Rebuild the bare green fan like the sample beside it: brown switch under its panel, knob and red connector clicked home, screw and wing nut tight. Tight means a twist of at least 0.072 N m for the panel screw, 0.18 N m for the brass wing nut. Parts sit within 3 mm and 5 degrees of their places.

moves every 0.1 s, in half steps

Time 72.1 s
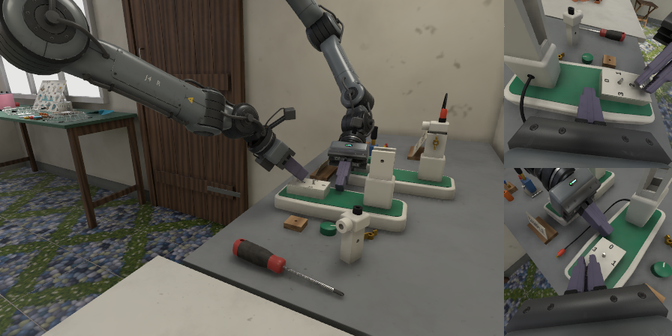C519 R531565421569567526535501406008e431488355 L552572414461556427412501547000e560474513

hold
R498500501500500497500
R497500502504500486500
R496498501509500475500
R492496499510500471500
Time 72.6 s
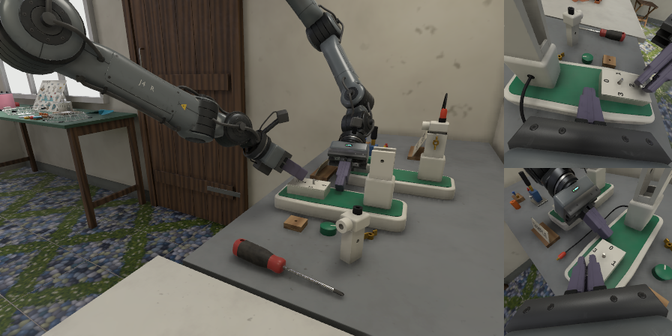C519 R531565421577557529535500406008e429488355 L552572414461556427412501547000e560474513

R492496499511500469500
R494496499512500467500
R494496499512500470500
R493496498512500470500
R492496499511500469500
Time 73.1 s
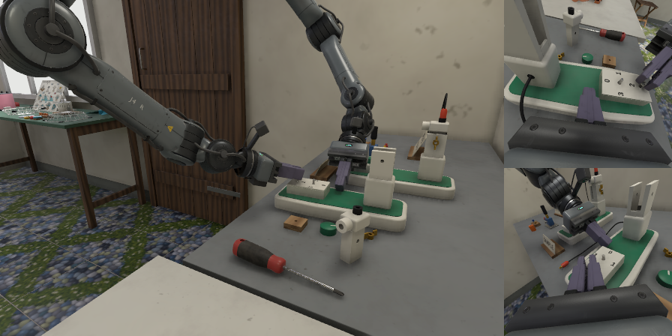C519 R529563420590528534535500406008e426490360 L552572414461556427412501547000e560474513

R493496501511500469500
R493498501512500470500
R494498499506500482500
hold
hold
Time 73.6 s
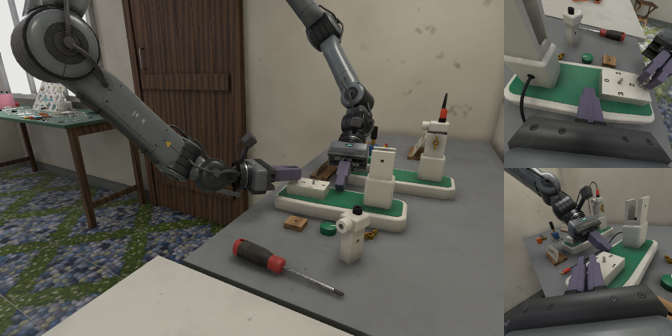C519 R528563420593510535535500406008e427492367 L552572414461556427412501547000e560474513

R498502501500500500500
hold
R498500501
hold
R497502500
R498504501
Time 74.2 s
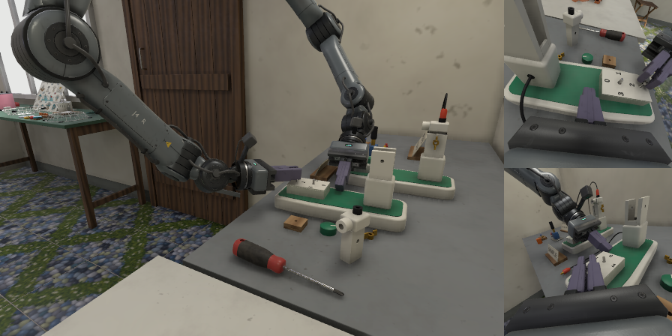C519 R528563420593510535535500406008e427492367 L552572414461556427412501547000e560474513

hold
R498504501
hold
R498504501
R498508501
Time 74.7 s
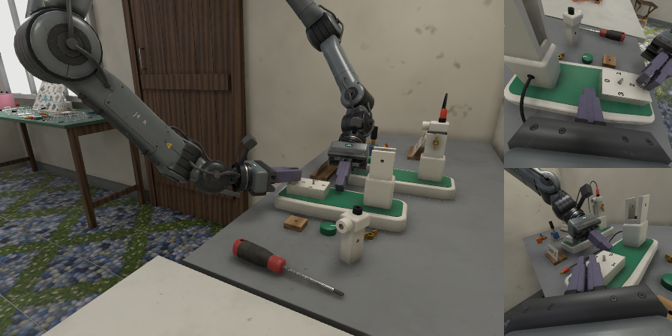C519 R528564420593510535535500406008e428493368 L552572414461556427412501547000e560474513

R497510500
hold
R498502501
hold
hold
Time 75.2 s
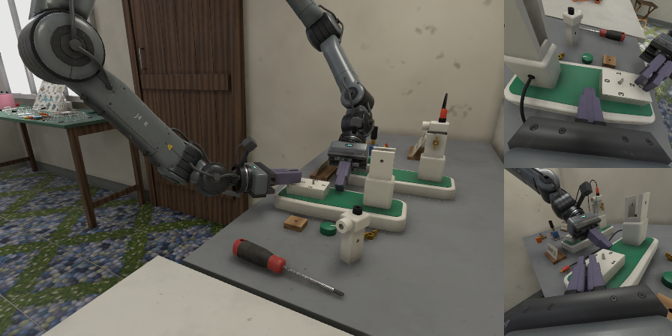C519 R528565420593510535535500406008e428493369 L552572414461556427412501547000e560474513

R498502501500500500510
R498502501500500500509
hold
hold
hold
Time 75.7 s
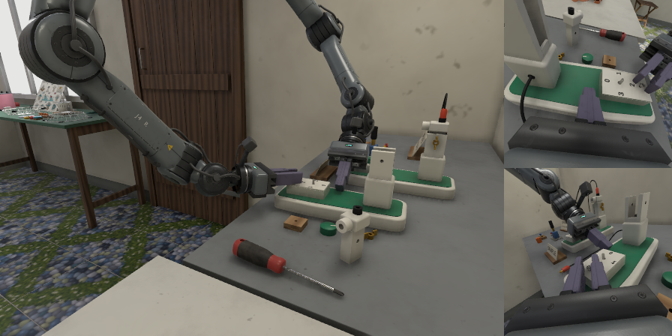C519 R528565420593510535535500406017e428493369 L552572414461556427412501547000e560474513

hold
R494502499
R481496495
R466486489
R451462483500504500503
R441440480500508503505
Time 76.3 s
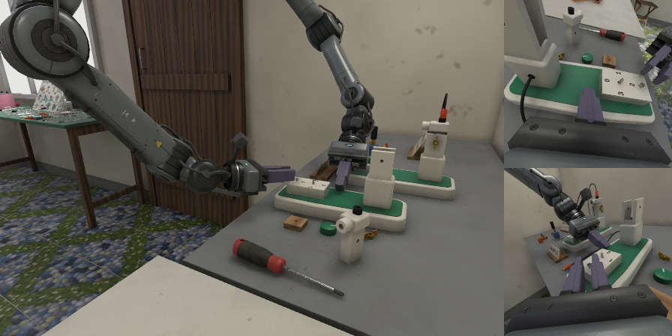C519 R522561418594510534534500406017e422490364 L552572414461557427412501547000e560474513

R438426480500510503500
R443418479500512503508
R445414479500514503500
R443416479500514503504
R442418475500516503500
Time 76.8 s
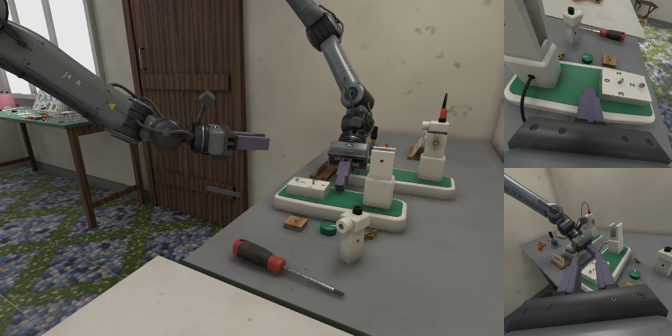C519 R506539412596514523523500403029e405477351 L552572414461557427412501547000e560474513

R441420468500518503505
R439426459498524504500
R439434449499528506508
R443450441501532507500
R449468433501536507506
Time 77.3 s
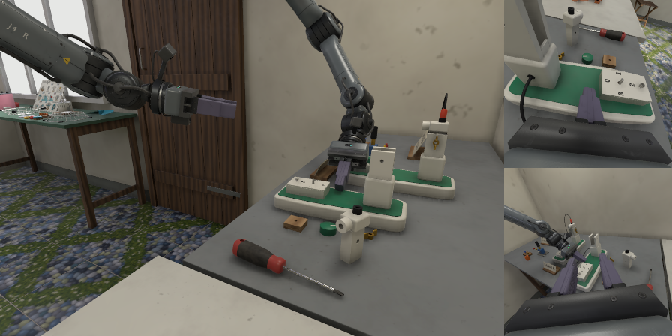C519 R490520399598520500500501400042e391463346 L552572414461557427412501547000e560474513

R460494430501536507500
R471520428501536507504e491506517
R487546429501536507500
R498568430502534509500
R507582438502530509500
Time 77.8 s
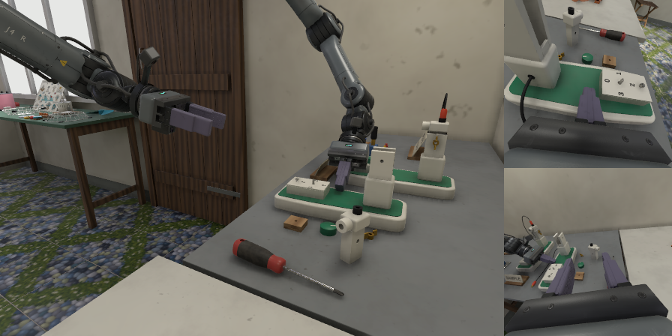C519 R485527379591528469468500405052e389465351 L552572414461557427412501547000e560474513

R515590445502528506500
R522592454502522506500
R527594463501518504500
R528594468501514504500
R530594471504512505500
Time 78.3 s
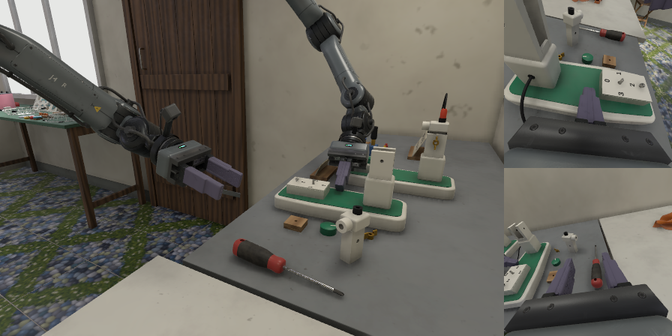C519 R491553367582531453450500413052e397479364 L552572414461557427412501547000e560474513

R529590472504512505500
R526580475502512503500
R518558484501508504500
R510536490501504504500
R503518495501502502500
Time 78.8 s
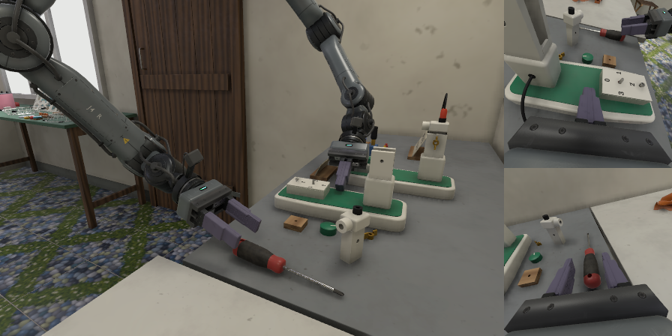C519 R498571361577534447443500418052e408488374 L552572414462557427412501547000e560474513

hold
R497500502
hold
hold
hold
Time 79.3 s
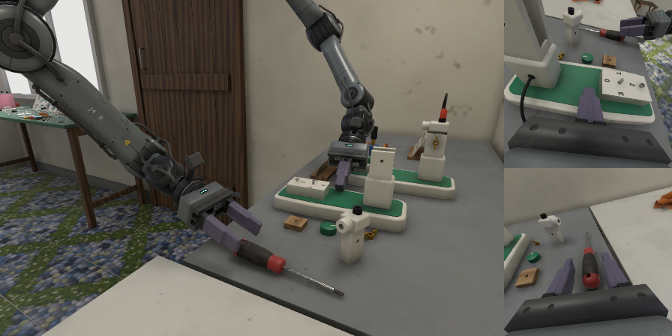C519 R498572361577535446443500418052e408488374 L552572414461556427412501547000e560474513

R502512499500500500497
R506522495
R511528494
R511530494500502500497
R508522494
